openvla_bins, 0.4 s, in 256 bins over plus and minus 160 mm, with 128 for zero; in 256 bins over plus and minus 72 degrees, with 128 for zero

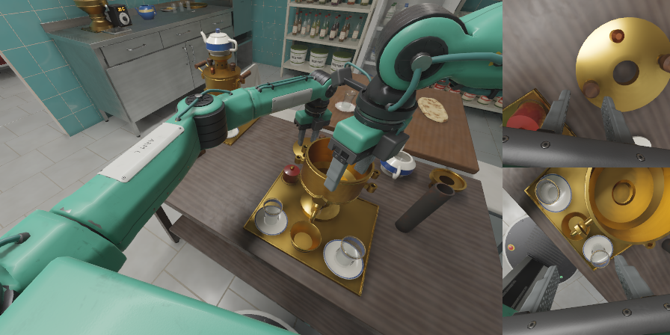R 177 13 370, 0 69 73, 86 -37 36, 70. L 205 -98 741, 0 69 73, 96 -19 19, 40. Base. Head 15 46. Camera 1277, 0 -69 -72

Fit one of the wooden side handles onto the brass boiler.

128 128 128 128 128 128 163 48 106 115 128 96 94 94 128 128 128 128 128
